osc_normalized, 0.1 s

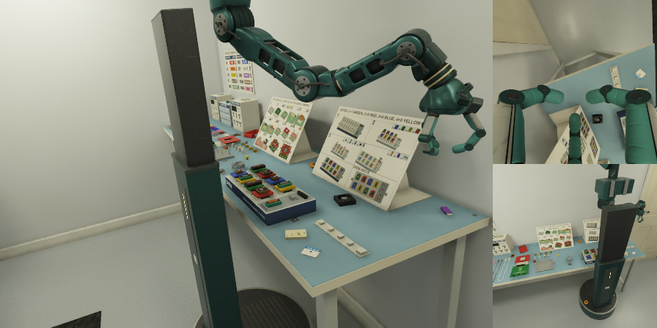R 323 -557 254, 0 0 -100, -61 79 0, 38, tips 0 -27 137, 24 14 137, -24 14 136. Base. Camera -324 -1034 509, 34 89 -32, 92 -39 -11

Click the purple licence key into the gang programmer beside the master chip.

[0.002, 0.004, -0.068, 0.000, 0.000, 0.000, 0.49, 0.000, 0.000, 0.000, 0.000, 0.000, 0.000, 0.000, 0.000, 0.000, 0.000, 0.000, 0.000]
